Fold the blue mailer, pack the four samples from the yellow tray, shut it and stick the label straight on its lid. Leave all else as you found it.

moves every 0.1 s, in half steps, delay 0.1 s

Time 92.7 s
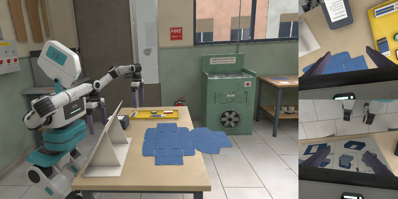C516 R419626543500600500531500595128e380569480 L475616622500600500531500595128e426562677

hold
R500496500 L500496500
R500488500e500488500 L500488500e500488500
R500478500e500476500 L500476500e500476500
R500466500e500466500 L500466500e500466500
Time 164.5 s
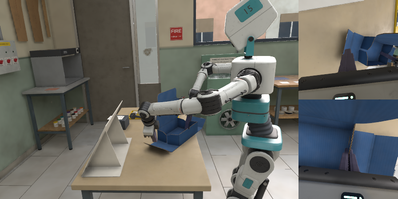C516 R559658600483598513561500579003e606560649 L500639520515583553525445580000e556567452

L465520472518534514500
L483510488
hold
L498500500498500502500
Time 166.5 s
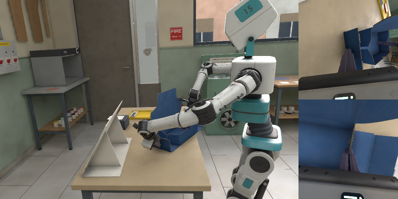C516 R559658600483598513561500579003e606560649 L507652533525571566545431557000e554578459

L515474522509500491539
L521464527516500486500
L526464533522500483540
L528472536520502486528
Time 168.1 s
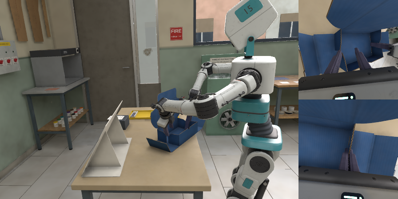C516 R559658600483598513561500579003e606560649 L525640554512584553554450568048e554570455

L513526490457502535507
L512518487459514537500
L505508489465528536520
L495504495476546529500
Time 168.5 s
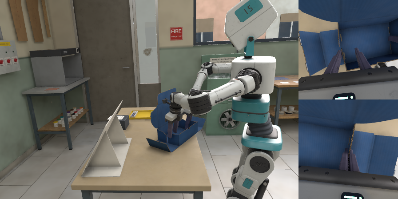C516 R559658600483598513561500579003e606560649 L529645552488596524565489575048e549568462

L488504503483562520536
L485506506488568517500
L483504508490568517511e498488502
L479500507490568517500
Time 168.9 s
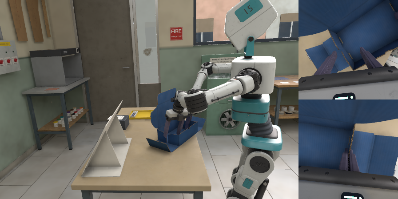C516 R559658600483598513561500579003e606560649 L527646552479596518590512541084e547568466

L475498507490566517500
L477494503490560515500
L480488500492550515500
L488480497501530522500
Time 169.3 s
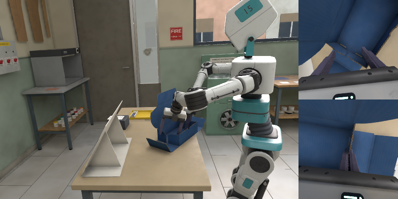C516 R559658600483598513561500579003e606560649 L523645553476595522596526493095e547565466

L499474496510516529500
L506478503505526525500
L505490509492542513500
L499506510482534498500
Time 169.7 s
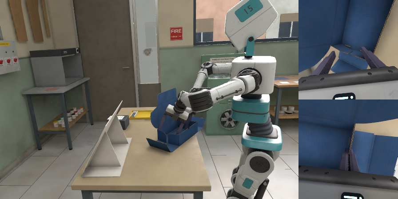C516 R559658600483598513561500579003e606560649 L522640553465589530586543474095e550565459

L495516505478518485500e475488543
L496518501481506490500e477492543
L496518498486498500500e484500530
L499516496487496506500e486502529
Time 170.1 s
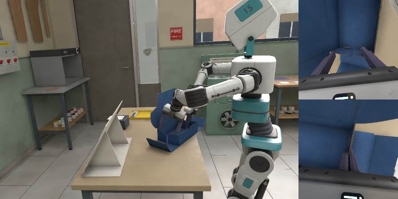C516 R559658600483598513561500579003e605560649 L522642554474593524582535454095e546562466

L496510498487496510500e486500529
L496512500489496511500e489504527
L496516500491496509500e491508523
L498522498491498505500
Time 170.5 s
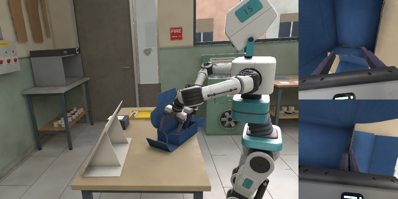C516 R559658600483598513561500579003e606560649 L521645553467593514581536453095e544563471

L498528498
L500532498
L500538496497500494500
L500538496
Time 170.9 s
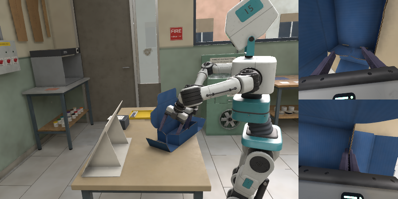C516 R559658600483598513561500579003e605560649 L521645553461592511579539453095e543564474

hold
hold
L502514500498502484500
L505494505503502478500
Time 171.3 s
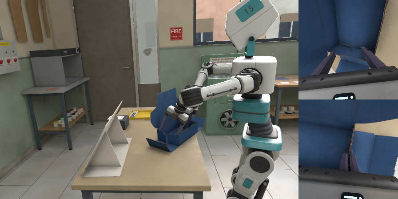C516 R559658600483598513561500579003e605560649 L521646553459590512578542454096e543565473

L505476507516494472500
L503462504528482469500
L497472496525458473500
L494490487519438478493
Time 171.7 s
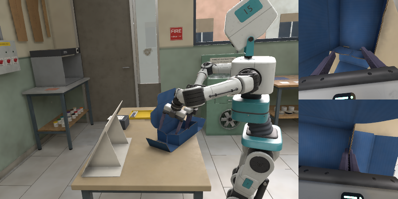C516 R559658600483598513561500579003e606560649 L522641554473594521587533463095e546563467

L496506479513424479500
L503514474513416479480e505506491
L509520477513414477500e505508491
L514524484515414478470e502508498
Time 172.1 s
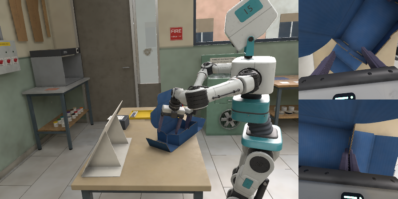C516 R559658600483598513561500579003e606560649 L521641550477595520597519518090e547564464

L500528502515414476500e497516508
L485526520517420474490e491520523
L493522527510450483500
L509516527500482498500
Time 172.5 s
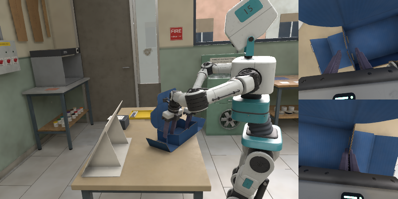C516 R559658600483598513561500579003e606560649 L522646550484597518568498573050e547567465

L519508528
L521504529498500504500
L514504518
L503500504
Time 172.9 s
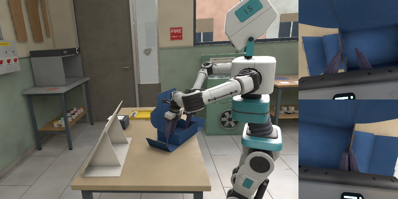C516 R559658600483598513561500579003e606560649 L525648556482597517562498579050e544569472

L495486493502502496500
L488468486507502495480
L475442473511500491500
L465426457516500488460
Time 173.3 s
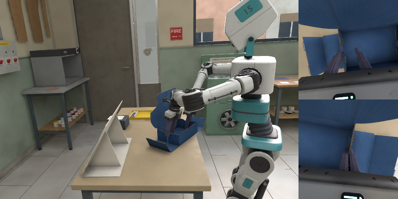C516 R559658600483598513561500579003e606560649 L524644555484597519562495578050e545567469

L449442439521500480460
L439472424525500473475
L434494417530502471500
L434506417532502472500
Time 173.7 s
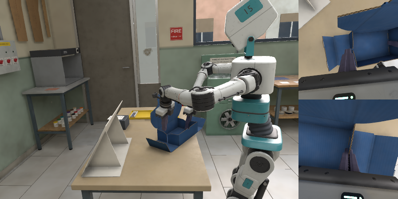C516 R559658600483598513561500579003e606560649 L515633543498594533560475576000e553563455

L439520426532502472500
L446534435532502472500
L463550455527500477500
L480566479522498485500
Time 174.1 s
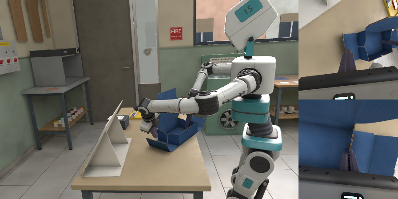C516 R559658600483598513561500579003e606560649 L501636526518582554552445565000e554568454

L496566498513500490500
L505554509507500495500
L507532511
hold
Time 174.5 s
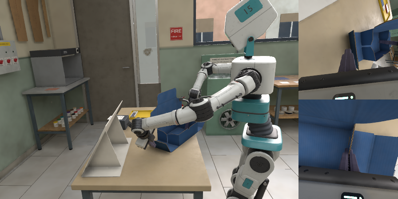C516 R559658600483598513561500579003e606560649 L500647524525573564546433558000e551576461

hold
L498502500
hold
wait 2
L498502502
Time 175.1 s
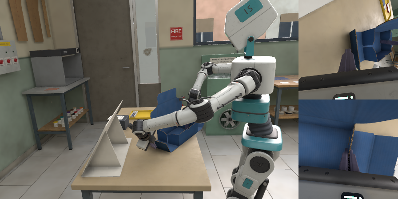C516 R559658600483598513561500579003e606560649 L500650525524573564546433558000e552577461

hold
L498502500
L498502500
hold
L501508504
L508520513502500498500e497504506
L515528522504500497500
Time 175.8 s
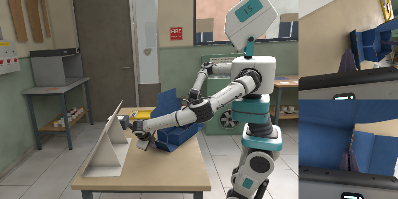C516 R559658600483598513561500579003e606560649 L500651525524573564546433558000e551577461

L519522526504500497500
L519514525
L517506522
L514500520
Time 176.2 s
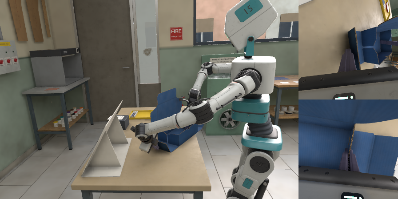C516 R559658600483598513561500579003e606560649 L504655530526571566545431557000e552579462

L512494518
L512490518502500498500
L512482516504500497500
L508480513504500497500
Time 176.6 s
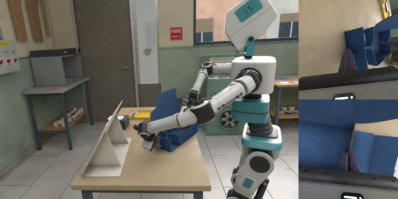C516 R559658600483598513561500579003e606560649 L507654534526571566545431557000e553578460

L505488509
hold
hold
L503492506502500496514
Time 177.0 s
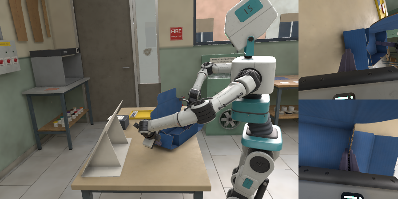C516 R559658600483598513561500579003e606560649 L508651535526569567544429555000e553577459

L505484509507500495522
L503484508507502495500
L503488506507502493525
L505488509509500493500
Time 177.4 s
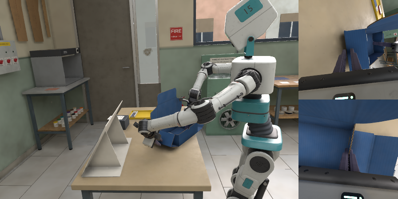C516 R559658600483598513561500579003e606560649 L509649536528566569542427553022e553577459

L507490509509500493504
L507488511507500495500
L506490513507500495500
L508490513507500495500
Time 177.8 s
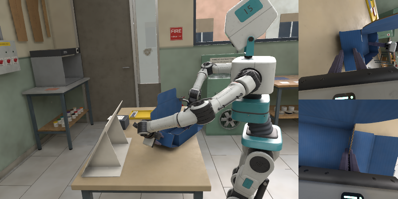C516 R559658600483598513561500579003e606560649 L510646538532561573539422549034e553578460

L510492513504500497500
L514492518504500497500
L516494520
L514498518503502494500
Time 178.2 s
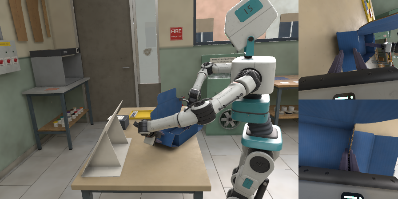C516 R559658600483598513561500579003e606560649 L512643540532558575537419546035e553578459

hold
hold
L510498513
L512490516
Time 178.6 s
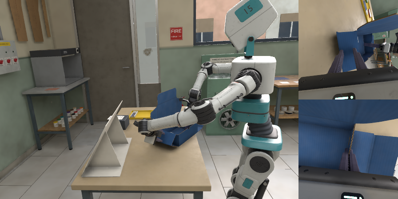C516 R559658600483598513561500579003e606560649 L512642540533557575536419546035e553578459

L514486518
L517484522502500498500
L519482525
L521484527500502500500
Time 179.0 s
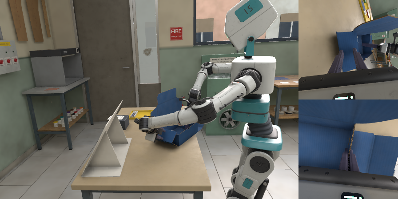C516 R559658600483598513561500579003e606560649 L514639543533557575536419546034e554576458

L523488529498502502500
L521494527496500501500
L519496526
L519498525498502500500
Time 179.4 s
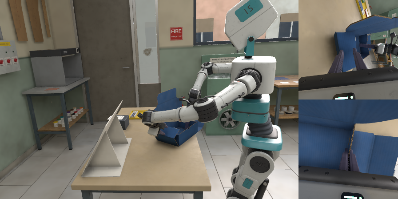C516 R559658600483598513561500579003e606560649 L517634547532559574538421548033e555574455

L517502522498502502500
L514504518498500502500
L509506511498500502500
L503508504498500500500
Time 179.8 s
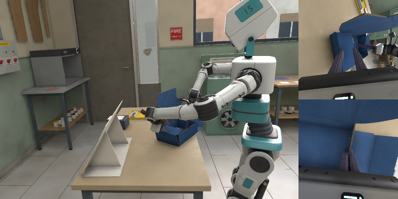C516 R559658600483598513561500579003e606560649 L520633551531561573539422548033e555573455

hold
hold
hold
L495504493500500498507
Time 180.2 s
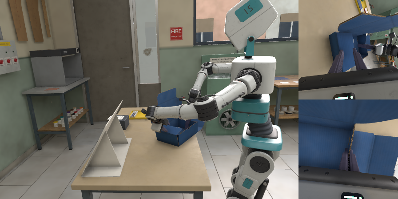C516 R559658600483598513561500579003e606560649 L521632552531561573539422549033e555573455

L488498484502500496515
L477494471504500497500
L468496462507500495516
L463516457507500495500
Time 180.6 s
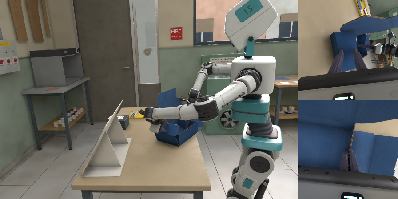C516 R559658600483598513561500579003e606560649 L519631548532559574538421548040e555573455

L463538455507500495500
L468548462
L475548471
L482542480500500500500e491512521
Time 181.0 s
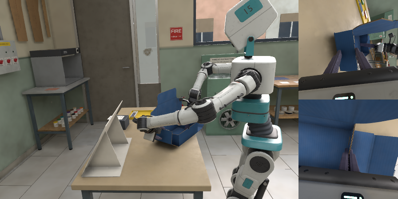C516 R559658600483598513561500579003e606560649 L511637539534555576535417544050e553577459

L489534489
L495520495
hold
hold
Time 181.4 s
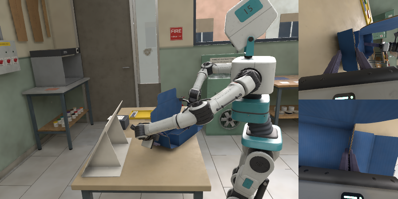C516 R559658600483598513561500579003e606560649 L509644536534554577535417543050e552580462

hold
hold
hold
hold
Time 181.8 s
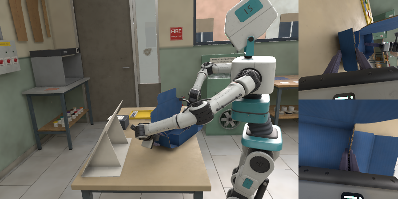C516 R559658600483598513561500579003e606560649 L509644536534555576535417544050e552579462

L498500502500500500540
L498500504500500500540
L501500506500500500540
L507502509500500500540
L510502513500500500540
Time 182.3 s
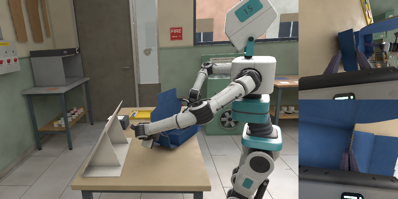C516 R559658600483598513561500579003e606560649 L509644536534555577535417544050e552579462

L512500518500500500535
L514500520
L514502520
L514502520
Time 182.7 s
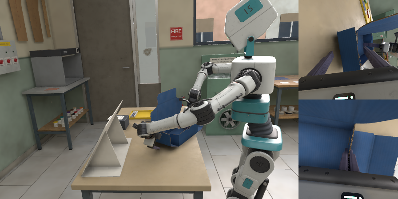C516 R559658600483598513561500579003e606560649 L512644540534555576535417544110e553579461

L512500518
L510490513
L507480509
L505472511
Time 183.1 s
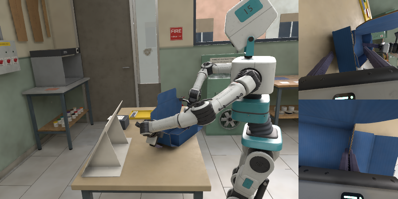C516 R559658600483598513561500579003e606560649 L515643544534555576535417544110e553579459

L508470513500500498500
L512472518
L514472520502500496500
L517474524504500497500
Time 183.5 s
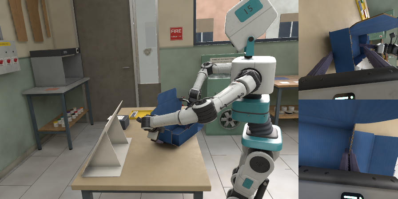C516 R559658600483598513561500579003e606560649 L517637547534555576534417544110e554576457

L519478525504500497500
L519484526
L519488526502500498480
L517492524
